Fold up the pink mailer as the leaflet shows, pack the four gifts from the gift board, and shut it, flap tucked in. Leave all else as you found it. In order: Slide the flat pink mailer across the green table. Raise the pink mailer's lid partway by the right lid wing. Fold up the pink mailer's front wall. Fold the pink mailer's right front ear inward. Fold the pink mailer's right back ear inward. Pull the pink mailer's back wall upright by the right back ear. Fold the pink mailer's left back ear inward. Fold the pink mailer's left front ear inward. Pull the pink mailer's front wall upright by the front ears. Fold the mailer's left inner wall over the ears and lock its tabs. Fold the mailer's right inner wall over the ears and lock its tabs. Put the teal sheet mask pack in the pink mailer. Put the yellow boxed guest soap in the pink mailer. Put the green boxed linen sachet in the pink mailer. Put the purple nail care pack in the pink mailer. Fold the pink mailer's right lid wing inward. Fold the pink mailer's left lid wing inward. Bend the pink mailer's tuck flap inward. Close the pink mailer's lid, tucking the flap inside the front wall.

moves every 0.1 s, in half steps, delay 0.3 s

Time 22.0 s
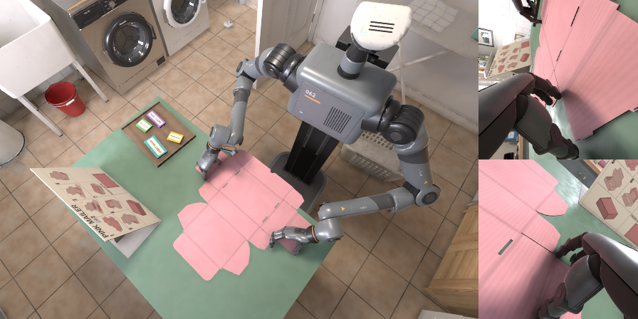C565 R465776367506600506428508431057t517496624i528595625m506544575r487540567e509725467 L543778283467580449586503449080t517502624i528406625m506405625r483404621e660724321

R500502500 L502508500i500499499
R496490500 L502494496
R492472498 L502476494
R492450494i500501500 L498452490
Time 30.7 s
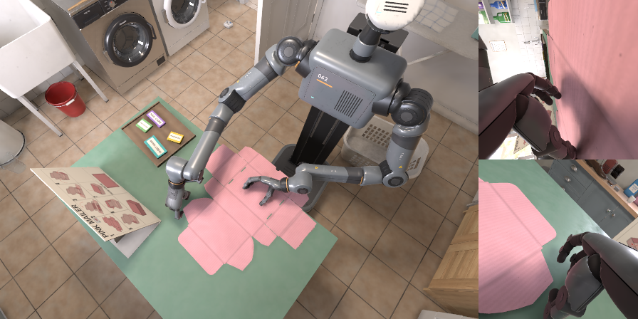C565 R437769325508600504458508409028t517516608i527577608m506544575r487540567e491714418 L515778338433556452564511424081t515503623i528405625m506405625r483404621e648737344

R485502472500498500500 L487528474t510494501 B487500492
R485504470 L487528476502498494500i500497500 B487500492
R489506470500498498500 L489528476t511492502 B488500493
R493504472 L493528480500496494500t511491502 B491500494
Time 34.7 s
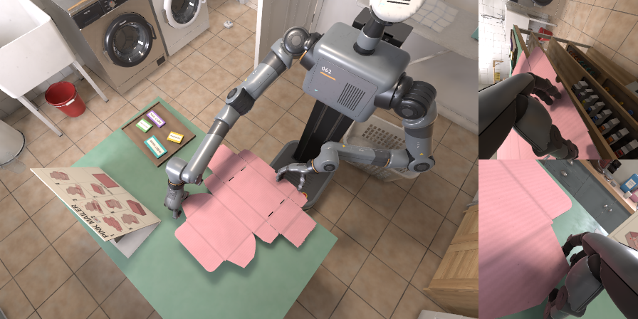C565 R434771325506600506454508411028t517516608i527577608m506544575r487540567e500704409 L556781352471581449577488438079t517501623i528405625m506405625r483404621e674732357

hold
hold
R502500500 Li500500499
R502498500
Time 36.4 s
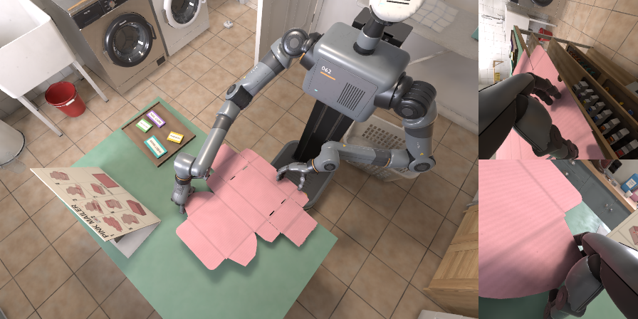C565 R440773331506600506454508411028t517516608i527577609m506544575r487540567e499713422 L556779352471581449577488437080t517501623i528405624m506405625r483404621e675731356

Ri500499499 L464462491496508512500
L438478486497514522500
L425488482495516526500
L421490481495516528500
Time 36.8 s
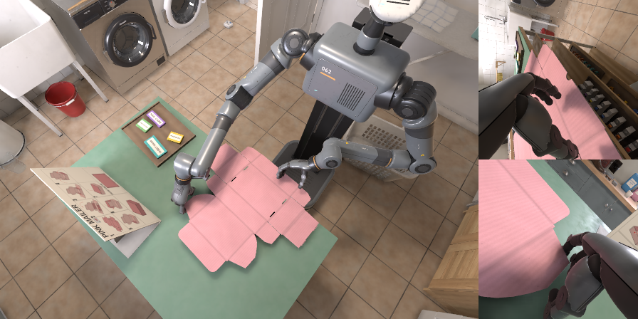C565 R441773331506600506455508411029t517516608i527577609m506544575r487540567e499713422 L552769352466578448576490436080t517501623i528405624m506405625r483404621e673731353

L421492483495516528500
L423494482495516528500
L429504478497514524500
L439514476497512518500
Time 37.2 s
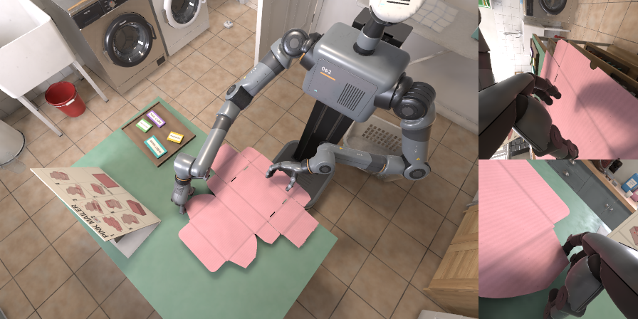C565 R440773331506600506455508411028t517516608i527577609m506544575r487540567e499713422 L537767348448569450570501428080t517501623i528405624m506405625r483404621e664732348

L457522477498506512500
R500498500 L473528479
R500494500498500498500i500501501 L488530488
R502490502 L498530496
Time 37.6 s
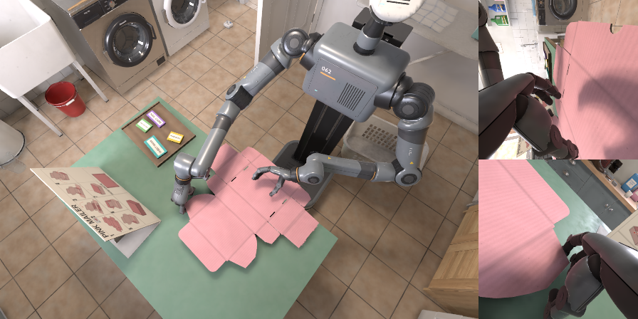C565 R440773331506600506455508411028t517516608i527577609m506544575r487540567e499713422 L522768344434559454562509422080t517501623i528405624m506405625r483404621e655732343

R502488502498500498500 L502530500
R500488502498498498500 L502530502
R500488502498498498500 L500532500
R500490502498498498500i500499499 L500532500t502500501
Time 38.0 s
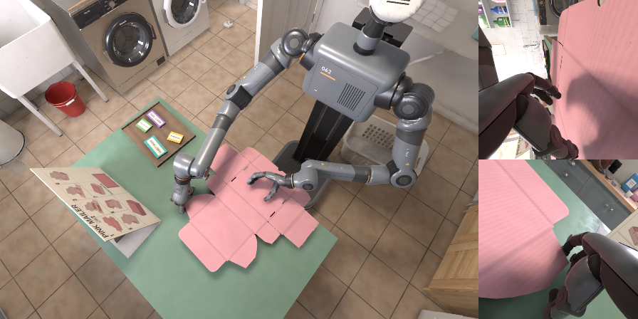C565 R441772331507600505455508411029t517516608i527578610m506544575r487540567e498713423 L520775341433558454562510422080t517501623i528405624m506405625r483404621e653733343

R500494500 L502526498
R498500498500500498500
Lt504499500
Li500498500
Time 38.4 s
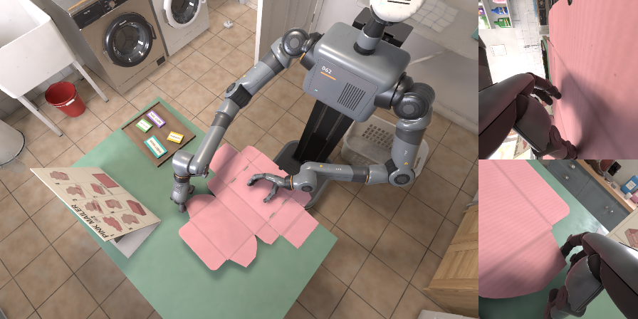C565 R441769331508600504456507411029t517516608i527578609m506544575r487540567e498713423 L519778342431557454561511422080t514502623i528407624m506405625r483404621e652734345

Lt505499500
L502524498t506499501i500498501
hold
R496502496 Lt507499501i500497500
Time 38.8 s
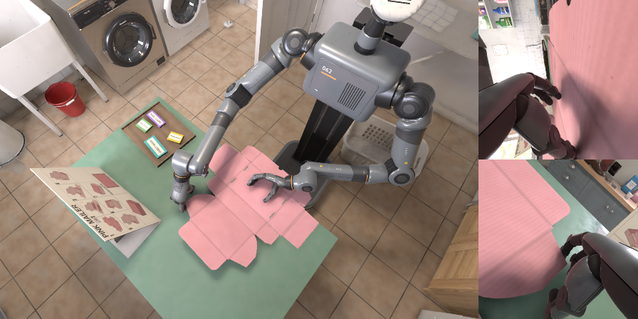C565 R441769331509600504456508411029t517516608i527577609m506544575r487540567e498713423 L520778342431556454561512422080t514502623i528406625m506405625r483404621e652734345

hold
Ri500499500 Lt505499500i500495499
Lt503495501i500499500m500501500
Lt503492501i500501500m500502500
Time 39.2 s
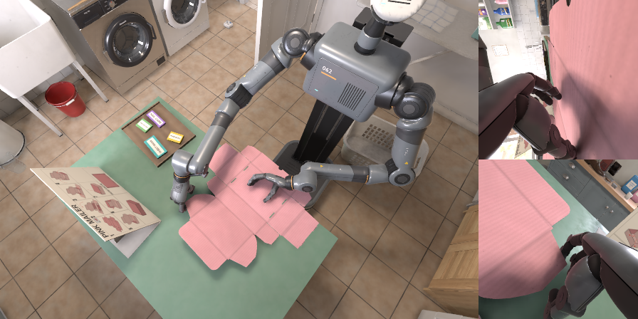C565 R441769331509600504456508411028t517516608i527577609m506544575r487540567e498713423 L520778342431556454561512422079t514502624i528407625m506405625r483404621e652734344

R506494506 L502528498t503493501
R525478519498502498500 L502530498t503495501m500501500
R535456533498502496500 L502532498t503498500
R537430539498498492500 Lt504499500i500499500m500499500
R541422545496494490500 Lt504499500i500499500
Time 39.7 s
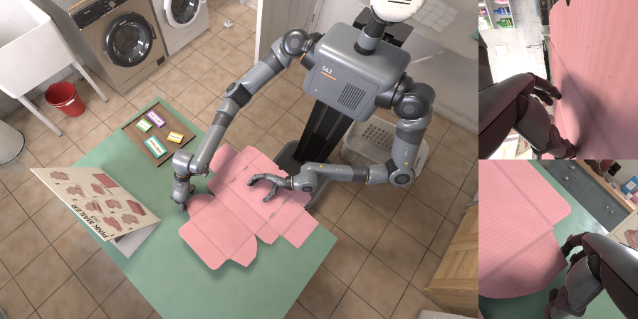C565 R444765334509600503455507411029t517516608i527579609m506544575r487540567e498715427 L520778342431556455561513422076t513499624i528407625m506407625r483404621e653734344

R546426553494488488500 Lt504500501
R550432560489482484500i499496499 Lm500499500
R552438564487478482500
R550452566485476482500
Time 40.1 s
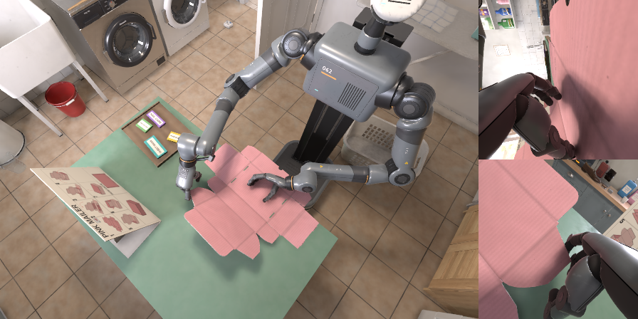C565 R453750342514599500459506409029t517516608i527578609m506544575r487540567e496717442 L520778342430556455561513422077t513500623i528407625m506406625r483404621e652734344

R548470562481476481500 Lt504500500
R546484559477474481500 Lt504498500i500499500
R544494555477474481500 Lm500501500
R546504557475474481500
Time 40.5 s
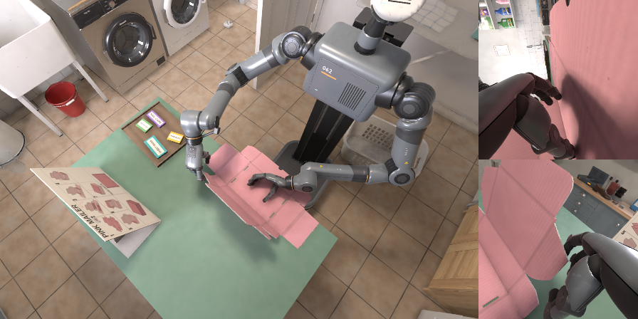C565 R468739358528596490477497403028t517516608i527576609m506544575r487540567e499720459 L519778342430556455561513422077t513500624i528408625m506406625r483404621e652734345

R552514560473474483500 Lt504499501
R558524564474474487500 Lm500499500
R560536568476476491500 Lt504500500
R560548566478478493500i500499500
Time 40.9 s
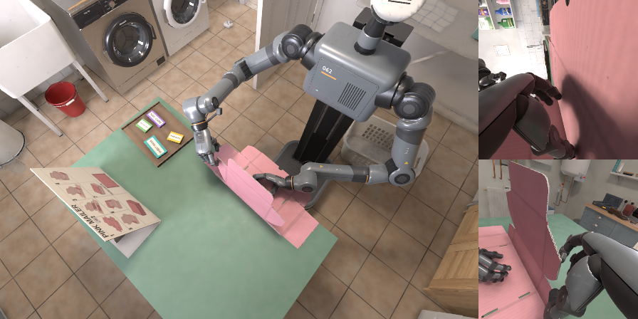C565 R479739369540590481493482402028t517516608i527576609m506544575r487540567e508725471 L520778342430556455561513422077t513500623i528407625m506406625r483404621e652734344

R556556560482480495500i500501500
R550558550486484496500 Li500498500
R539558541488488498500 Lt504500501
R511544536492492498500
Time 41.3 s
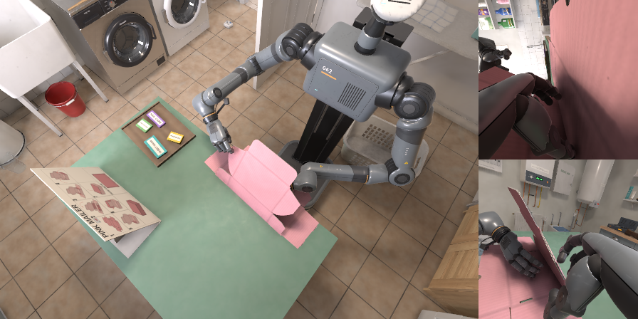C565 R493747383548584473508465406028t517516608i527576609m506544575r487540567e523729483 L519778342430556455561513422077t513500623i528407625m506405625r483404621e652734344

R473520533
R447514538 Lt504501500
R439522546
R455524537i500500501 Lt504500500i500499500
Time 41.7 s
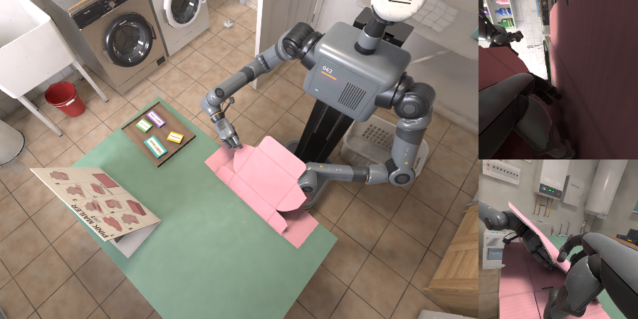C565 R496755392550582470513459410029t517516608i527577609m506544575r487540567e530730487 L520778342430556455561513422077t513500624i528407625m506405625r483404621e652734345

R477512517
hold
R496502498
hold
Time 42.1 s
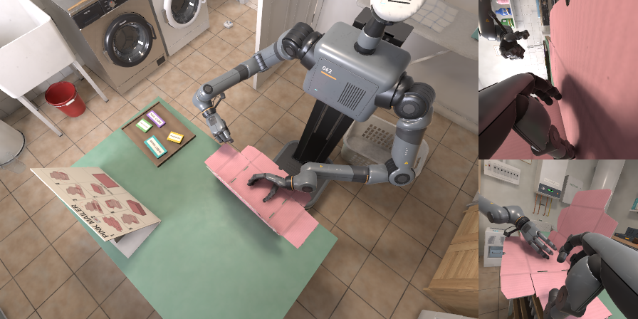C565 R487759399550581471513459410029t517516608i527577609m506544575r487540567e527729487 L519778342430556455561513422077t513500623i528408625m506405625r483404621e652734344

Lt504500500
hold
R494504496 Li500498500
hold
Lt504501501
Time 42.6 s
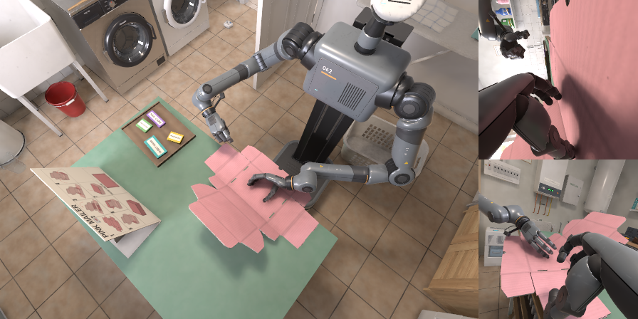C565 R487759399550582471513460409029t517516608i527577609m506544575r487540567e527729487 L519778342430556455561513422077t513500623i528407625m506405625r483404621e652734344

hold
hold
R522512489504506512500 L502508494500500486500
R551522480507512524500 L502488492503500482500t504499500i500499499
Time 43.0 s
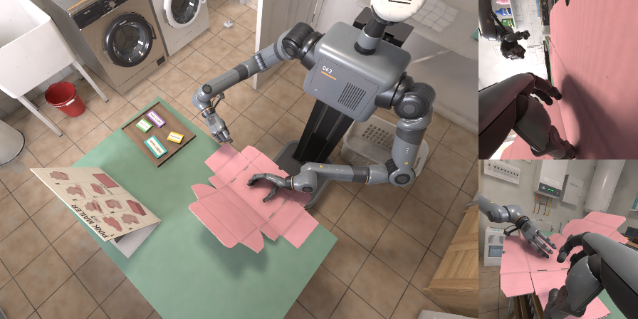C565 R487759399550582471513460409029t517516608i527577609m506544575r487540567e527729487 L519778342430556455561513422077t513500624i528408625m506405625r483404621e652734344

R571524476509516530500 L502482488511498478500t503498500i500501500m500501500e487474458
R577520475509516532500 L504480486517498473500t502496500i500502500e478464447
R579522475509516534500 L504484486521498471500t500503500i500498500m500499500
R575524476509516532500 L499490484521500471500t500504500m500499500
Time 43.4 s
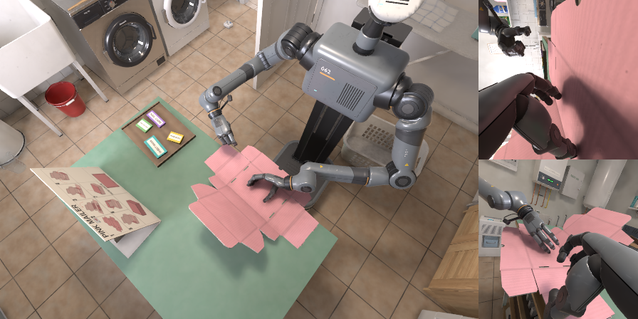C565 R495763396536589472512466407029t517516608i527577609m506544575r487540567e537729492 L520776340437565458563510423076t516499624i528407625m506405625r483404621e651731338

R547516482505512520500 L498496490513500482500
hold
hold
R538516489500510506500 L500496496510500488500
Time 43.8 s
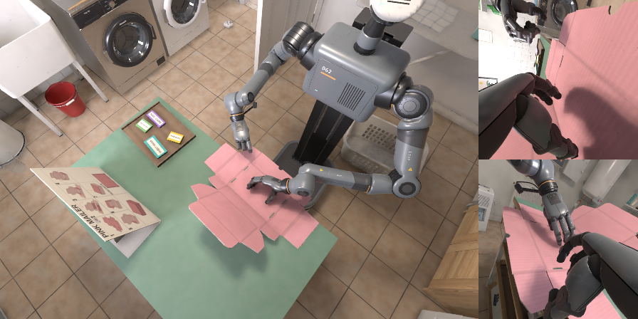C565 R509767391514596474507473404029t517516608i527577609m506544575r487540567e551728498 L520775338450580467565509424080t517502624i528405625m506405625r483404621e645722327

R577530473498520512500 L502494488519498477500
R595532465498522514500e627500480 L503492482521498473500
R591530465498522514500e621492476 L505494484521498473500
R571524472496520510500e586484487 L501494484523498473500
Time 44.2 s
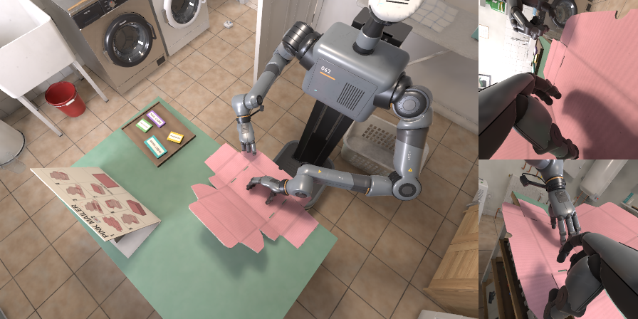C565 R519772387506596472500472404029t517516608i527577609m506544575r487540567e561728497 L521774337460588474566508426080t517502624i528405625m506405625r483404621e643718324

R549520480496514506500e550484494 L497496484523498471500
R526514489496506502500e524492497 L496496486523500471500
R508506496498502500500e506498500 L498496486523500471500
L499496482523498471500
